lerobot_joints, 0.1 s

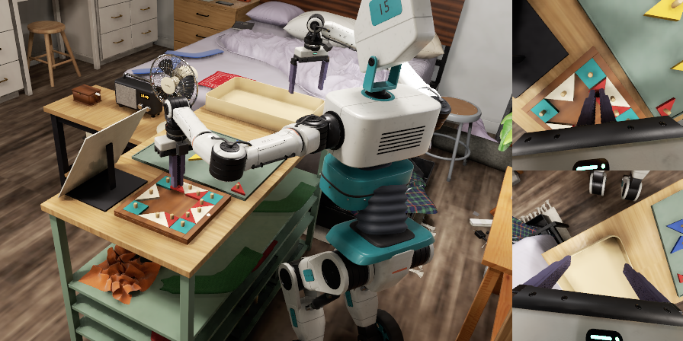R joints 107 11 -87 60 -79 104 -129, 544 -70 961, 0 0 -100, 0 100 0, 128. L joints 84 108 -80 107 -87 93 6, 270 568 824, 0 0 -100, 12 -99 0, 10. Torso joints 229. Base. Camera -965 1003 1687, 74 -43 -52, -46 -89 8
{"right_j1.pos": 107.0, "right_j2.pos": 11.2, "right_j3.pos": -86.8, "right_j4.pos": 59.8, "right_j5.pos": -78.6, "right_j6.pos": 103.9, "right_j7.pos": -129.5, "right_grip.pos": 100, "left_j1.pos": 83.6, "left_j2.pos": 108.4, "left_j3.pos": -80.0, "left_j4.pos": 107.0, "left_j5.pos": -87.1, "left_j6.pos": 93.3, "left_j7.pos": 5.7, "left_grip.pos": 8, "t1.pos": 228.6, "forward.pos": 0.0, "left.pos": 0.0, "turn_left.pos": 0.0}

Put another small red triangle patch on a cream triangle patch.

{"right_j1.pos": 107.0, "right_j2.pos": 11.2, "right_j3.pos": -86.8, "right_j4.pos": 59.8, "right_j5.pos": -78.6, "right_j6.pos": 103.9, "right_j7.pos": -129.5, "right_grip.pos": 100, "left_j1.pos": 83.0, "left_j2.pos": 108.3, "left_j3.pos": -81.1, "left_j4.pos": 107.1, "left_j5.pos": -87.4, "left_j6.pos": 91.6, "left_j7.pos": 5.5, "left_grip.pos": 0, "t1.pos": 228.7, "forward.pos": -0.2, "left.pos": 0.0, "turn_left.pos": 0.0}
